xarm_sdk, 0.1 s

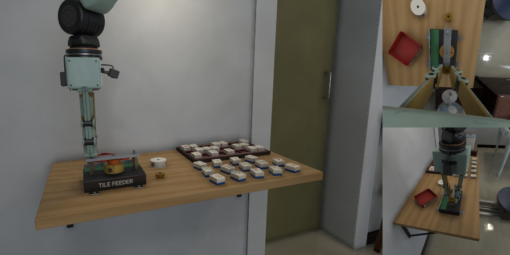R 705 671 118, 0 0 -100, -100 10 0, 25. Camera -105 684 312, 92 -36 -18, -36 -93 0
arm.set_servo_cartesian([705.3, 671.2, 117.5, 179.9, 0.1, -95.7])
arm.set_gripper_position(121)

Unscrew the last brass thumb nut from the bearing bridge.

arm.set_servo_cartesian([705.3, 671.3, 117.5, 179.9, 0.1, -76.2])
arm.set_gripper_position(94)
